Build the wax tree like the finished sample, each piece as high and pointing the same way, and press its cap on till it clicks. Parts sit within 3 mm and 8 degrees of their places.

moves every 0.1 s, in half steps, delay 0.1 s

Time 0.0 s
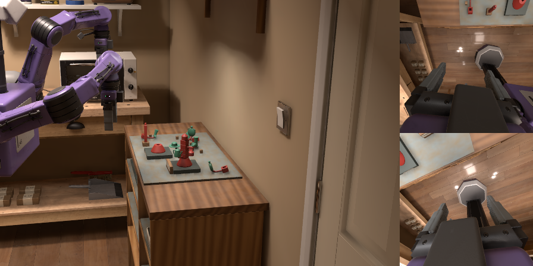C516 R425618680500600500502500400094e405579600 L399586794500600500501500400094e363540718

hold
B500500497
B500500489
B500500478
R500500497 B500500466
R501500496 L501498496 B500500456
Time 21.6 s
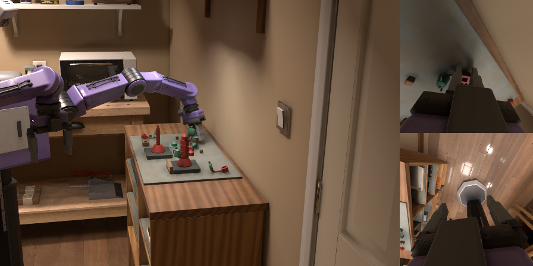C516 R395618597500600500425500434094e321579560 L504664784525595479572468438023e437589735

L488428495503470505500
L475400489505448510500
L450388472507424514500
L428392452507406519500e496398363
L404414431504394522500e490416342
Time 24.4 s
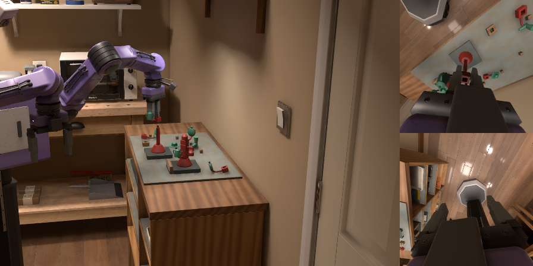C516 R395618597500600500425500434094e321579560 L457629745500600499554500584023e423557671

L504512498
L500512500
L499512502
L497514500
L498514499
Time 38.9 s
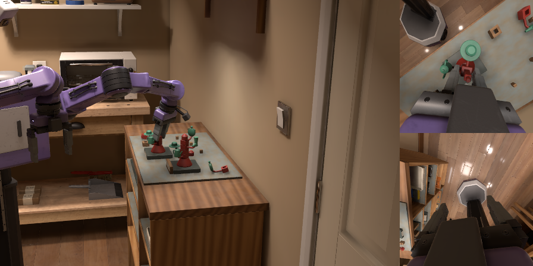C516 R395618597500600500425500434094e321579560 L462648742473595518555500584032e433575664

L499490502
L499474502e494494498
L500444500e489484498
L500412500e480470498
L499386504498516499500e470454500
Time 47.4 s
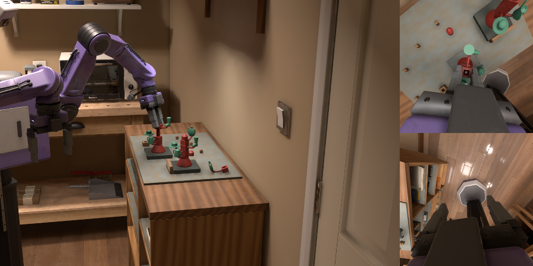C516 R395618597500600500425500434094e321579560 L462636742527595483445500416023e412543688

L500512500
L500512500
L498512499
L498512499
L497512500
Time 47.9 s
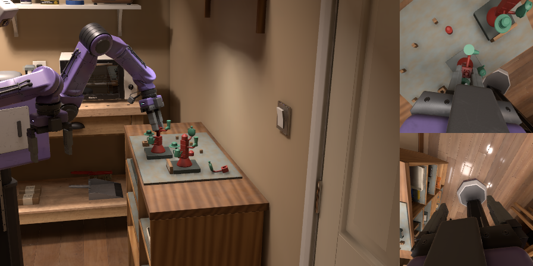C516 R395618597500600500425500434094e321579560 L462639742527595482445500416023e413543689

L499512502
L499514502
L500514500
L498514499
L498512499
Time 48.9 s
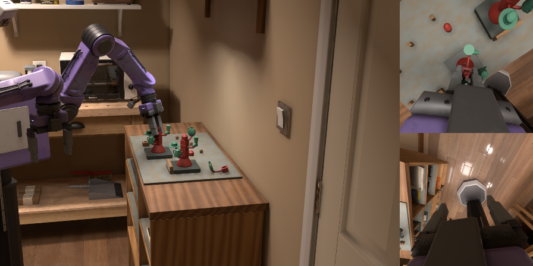C516 R395618597500600500425500434094e321579560 L462644742527595483446500416023e414544691

L500500500500500500510
L500500500500500500509
hold
hold
L500490500
L500476500
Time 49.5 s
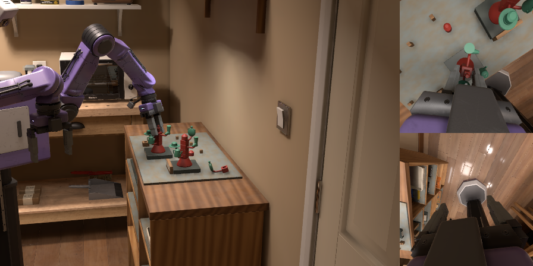C516 R395618597500600500425500434094e321579560 L462644742527595482446500416032e414544691

L500448500e482492478
L500420500502498501500e471488469
L507396495503494503500e465488458
L518384486503490505500e465490455
L541396472503484508500e479500455
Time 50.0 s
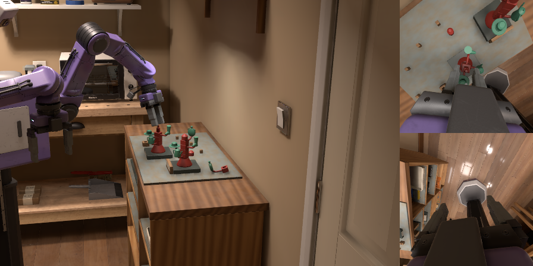C516 R395618597500600500425500434094e321579560 L462631742526595484447500415032e410542686

L568426453505482510500e501514456
L591464439505480512500e526526459
L602498430505478512500e542534462
L606518428505476512500e551540470
L605526427505476512500e555546477
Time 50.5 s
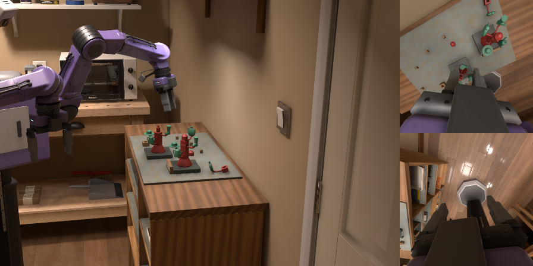C516 R395618597500600500425500434094e321579560 L477616732521597491459500409032e411545676

L605528427504476514500e559550485
L605528427502476513500e560552492
L605528427502476513500e564556503
L606528425502474513500e566560513
L605530427502476513500e570566524
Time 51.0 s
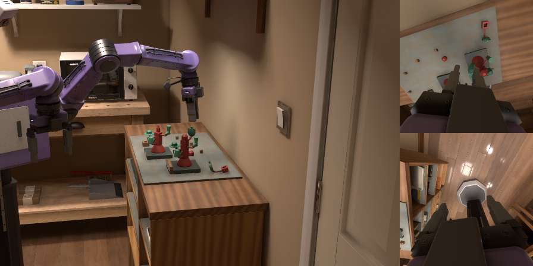C516 R395618597500600500425500434094e321579560 L500622715511599497477500403032e424556673

L603534426502476513500e573576538
L594550433501478511500e575586545
L583574442501478511500e573602554
L564594458499480510500e563606550
L544606472498482509500e545602543
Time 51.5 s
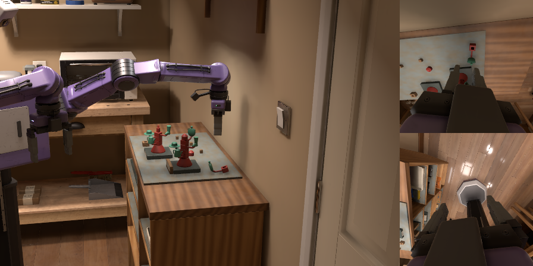C516 R395618597500600500425500434094e321579560 L522632699500600501494501400032e440574681

L523596486498486506500
L508574494497490503500
L501546498
hold
L500506503500500500500
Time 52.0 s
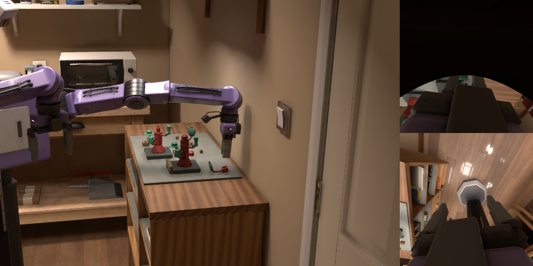C516 R395618597500600500425500434094e321579560 L528651695495600500505500400032e447590686

L502500501
hold
hold
hold
hold
L499512502
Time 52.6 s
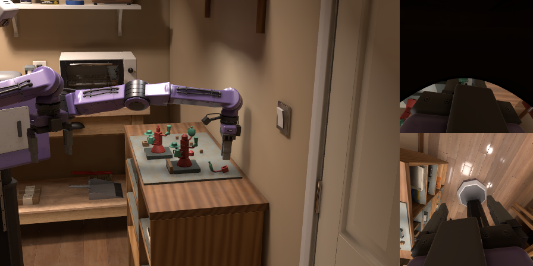C516 R395618597500600500425500434094e321579560 L528651695495600500505500400032e447591687

L499528502500498500500
L500546503
L502556501
L500552503
L500538500
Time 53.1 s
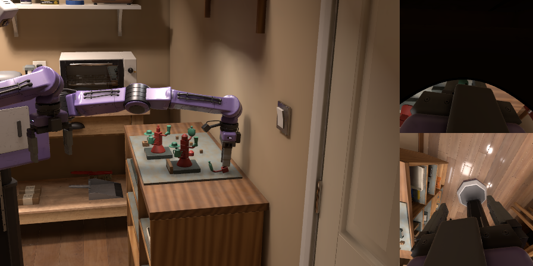C516 R395618597500600500425500434094e321579560 L528660696494600500506500400032e448594687

L498520499
hold
hold
hold
hold
L500500500500500500481
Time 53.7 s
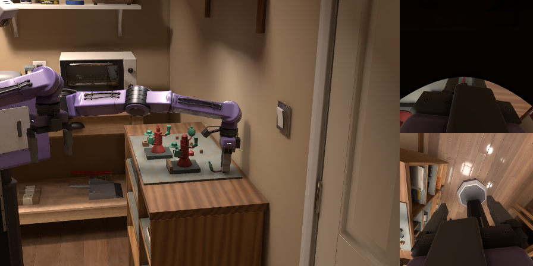C516 R395618597500600500425500434094e321579560 L528663696494600500505500400032e448596686

hold
hold
hold
L500490500
L498474499
L490454484
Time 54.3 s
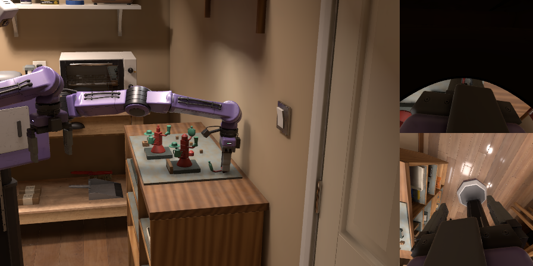C516 R395618597500600500425500434094e321579560 L528663696494600500505500400023e448596686

L478436462500502500500e480446453
L475412456502512501500e476438455
L482386469502528504500e484448488
L488370489501544508500e495464527
L490366505499554510500
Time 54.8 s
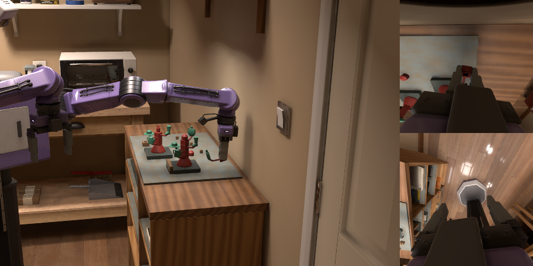C516 R395618596500600500425500434094e321579560 L524647689494600501499500400023e444586680

L479372524502560510500
L461382541503566508500
L438402558505570510500
L418426575506572511500e442406460
L406450588509574511500
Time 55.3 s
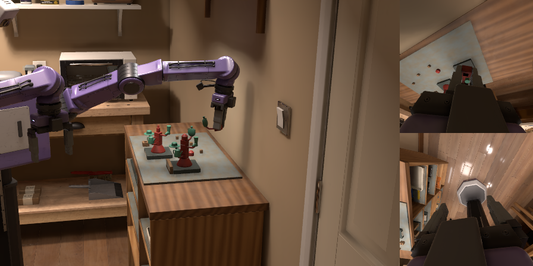C516 R395618597500600500425500434094e321579560 L519620695489599506454500411023e441574685

L403466598511576509500
L401474600511578509500
L399474600512578508500e426442456
L400474598512578508500e425450461
L400474598512578505500e424452468
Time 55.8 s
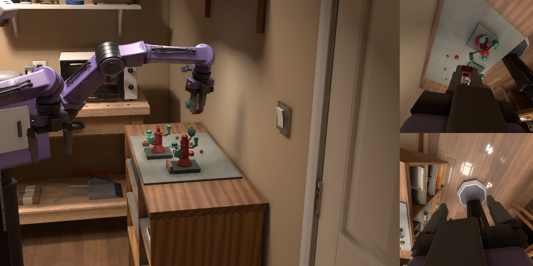C516 R395618597500600500425500434094e321579560 L498612715490598519412500452023e425556675

L400476598513576503500e421452481
L400478598514574502500e417452491
L403496595513572501500e421456502
L409526588513568501500
L425564573511564499500
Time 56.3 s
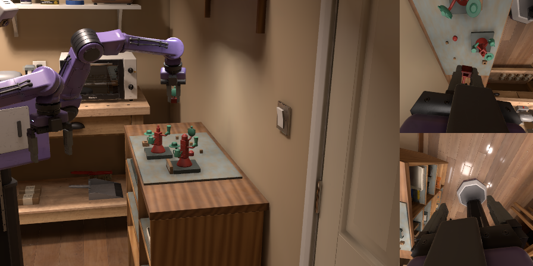C516 R395618597500600500425500434094e321579560 L476607737503595530400501508023e407545671

L448594553511558499500
L469602532510550498500
L487590515507538498500e498490530
L495566506504524498500
L497544500501516498500
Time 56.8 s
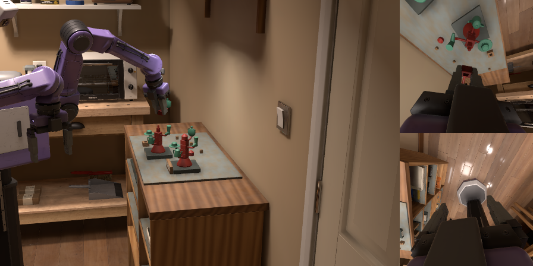C516 R395618597500600500425500434094e321579560 L465624748517593532412500548023e399540678

L497528500501510498500
hold
hold
hold
hold
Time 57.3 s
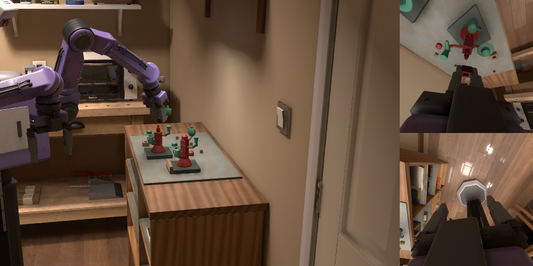C516 R395618597500600500425500434094e321579560 L465631748521593531416500555023e400539681

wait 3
L500500497
L498500493
L496500489
L495500488
L493500486
L492500488
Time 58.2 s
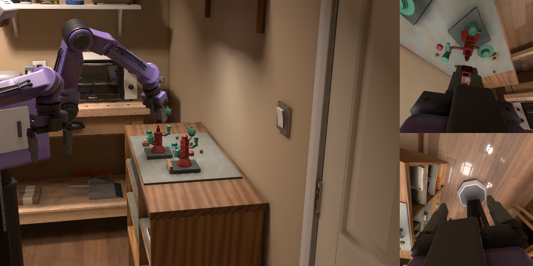C516 R395618597500600500425500434094e321579560 L464631747521593531416500555023e399539679

L492500488
L495498488
L495498488
L495500488501500498500
L495502488
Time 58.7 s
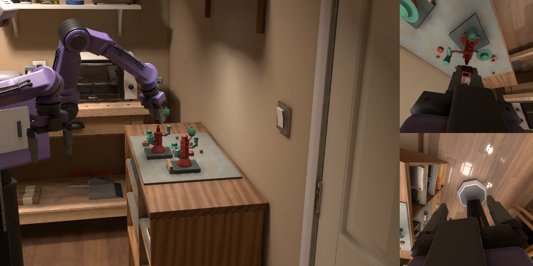C516 R395618597500600500425500434094e321579560 L463631744521593531416500555023e397539677

L495502488
L497504492
L498508496
L500512500
L500514500
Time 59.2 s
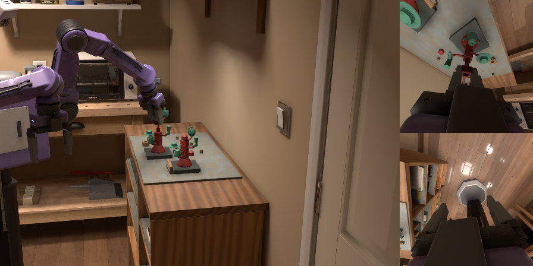C516 R395618597500600500425500434094e321579560 L462632742522592532416501555023e396539676

L500514500
L500514500
L500512500
L498512499
L497514500
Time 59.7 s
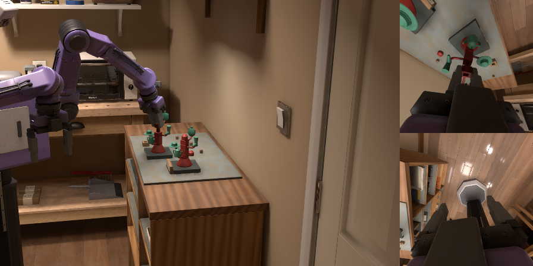C516 R395618597500600500425500434094e321579560 L462635742521592532416501555023e397539677

L499514502
L497514503
L499512502
L499512502
L500512500
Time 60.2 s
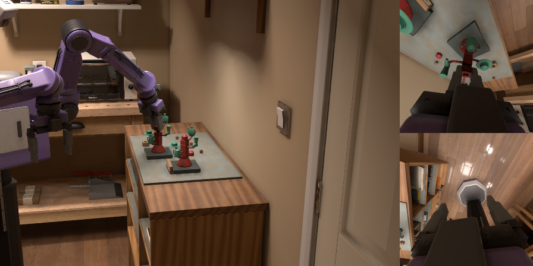C516 R395618597500600500425500434094e321579560 L462638742521592532416501555023e399539678

hold
Le507504492
hold
hold
hold
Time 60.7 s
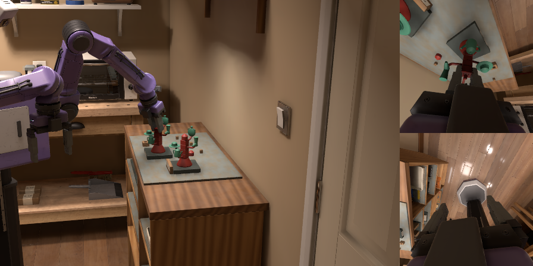C516 R395618597500600500425500434094e321579560 L462639742521592532416500555023e400540678

L499502502500500500510
L499502502500500500509
L500498500
L500482500
L500460500
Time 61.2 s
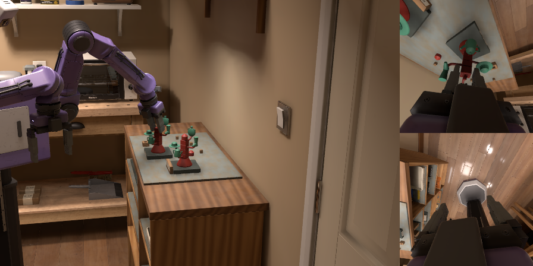C516 R395618597500600500425500434094e321579560 L462640742521592532416500555032e400540678

L503428500496500502500
L513408498492498506500
L547426501481496513500
L584466505473496519500e573508562
L610520509465496522500e615526593
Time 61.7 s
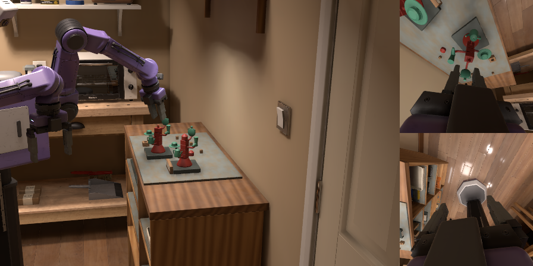C516 R394618597500600500425500434094e321579560 L464625742518594528416501554032e396539678

L618556508463496524500
L611582504462494522500
L597592502463494521500
L575600500466494518500
L554604499470496516500
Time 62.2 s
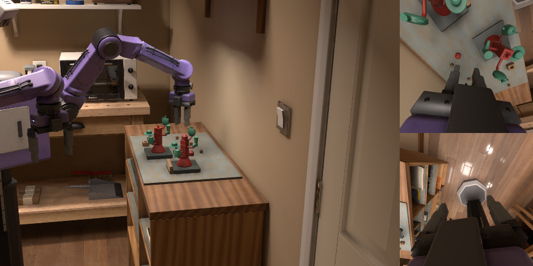C516 R395618597500600500425500434094e321579560 L488636743500600501414499551032e423549701

L531590498478496510500
L514568496486498504500
L504536495e515522510
L498514496498500499500
hold
